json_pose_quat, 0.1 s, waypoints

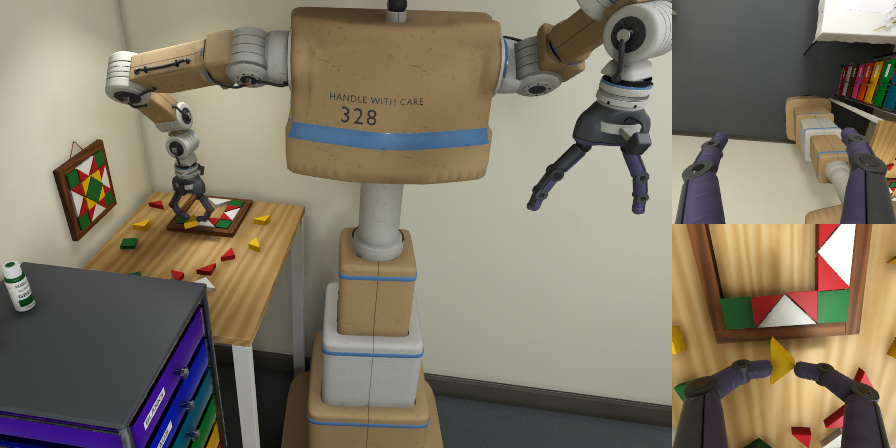R -182 -508 57, -1 0 -100, 23 97 0, 21, tips 0 -20 130, 0 18 130. L 409 257 480, 0 0 -100, 0 -100 0, 126, tips 0 75 146, 0 -74 147. Base. Camera 1068 -95 840, -85 -1 -53, -2 100 3
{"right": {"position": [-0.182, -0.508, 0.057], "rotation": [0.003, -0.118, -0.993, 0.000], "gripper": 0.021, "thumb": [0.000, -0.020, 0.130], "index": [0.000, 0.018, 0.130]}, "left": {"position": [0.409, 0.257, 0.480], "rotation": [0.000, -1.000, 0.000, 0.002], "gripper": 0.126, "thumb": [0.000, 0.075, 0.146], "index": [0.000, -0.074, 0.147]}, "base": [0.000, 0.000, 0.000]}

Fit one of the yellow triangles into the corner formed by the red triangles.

{"right": {"position": [-0.211, -0.493, 0.057], "rotation": [0.002, -0.233, -0.972, 0.000], "gripper": 0.006, "thumb": [0.000, -0.014, 0.127], "index": [0.000, 0.010, 0.126]}, "left": {"rotation": [-0.001, -1.000, 0.000, 0.002]}, "base": [0.000, 0.000, 0.001]}
